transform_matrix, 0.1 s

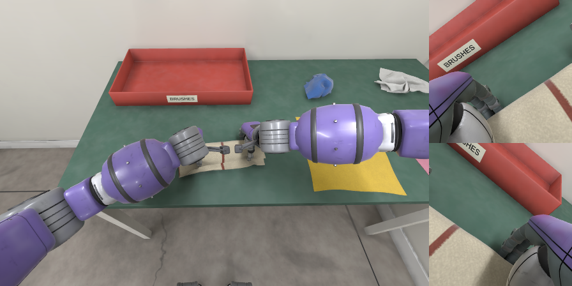R 493 -109 18, 0 0 -100, 99 13 0, 69, tips 15 5 124, 21 89 126, 4 89 125, -12 90 122. L 471 54 18, 0 0 -100, -99 -14 0, 68, tips 15 -5 124, 21 -87 125, 4 -89 125, -13 -88 121. Base. Head 0 55. Camera 139 0 548, 57 0 -82, 0 -100 0
right matrix: -0.135 0.991 0.005 0.493 0.991 0.135 -0.001 -0.109 -0.002 0.004 -1.000 0.018; gripper: 0.069; thumb: 0.015 0.005 0.124; index: 0.021 0.089 0.126; middle: 0.004 0.089 0.125; ring: -0.012 0.090 0.122
left matrix: 0.135 -0.991 -0.001 0.471 -0.991 -0.135 0.003 0.054 -0.003 0.000 -1.000 0.018; gripper: 0.068; thumb: 0.015 -0.005 0.124; index: 0.021 -0.087 0.125; middle: 0.004 -0.089 0.125; ring: -0.013 -0.088 0.121
base: 0.000 0.000 0.000
head: -0.002 0.961

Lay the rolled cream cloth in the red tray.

right matrix: -0.134 0.991 0.004 0.490 0.991 0.134 -0.001 -0.109 -0.002 0.004 -1.000 0.017; gripper: 0.042; thumb: 0.015 0.018 0.124; index: 0.021 0.079 0.126; middle: 0.004 0.077 0.125; ring: -0.012 0.079 0.122
left matrix: 0.135 -0.991 -0.001 0.468 -0.991 -0.135 0.002 0.054 -0.003 0.001 -1.000 0.017; gripper: 0.043; thumb: 0.015 -0.018 0.124; index: 0.021 -0.075 0.125; middle: 0.004 -0.077 0.125; ring: -0.013 -0.076 0.121
head: 0.001 0.961
